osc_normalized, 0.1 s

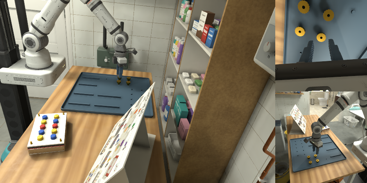R 576 -67 73, 0 0 -100, 38 -93 0, 34. Base. Camera 643 -1196 614, 4 86 -50, 99 1 10

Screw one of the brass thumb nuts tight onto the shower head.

[0.002, -0.001, -0.008, 0.000, 0.000, 0.000, 0.38, 0.000, 0.000, 0.000]
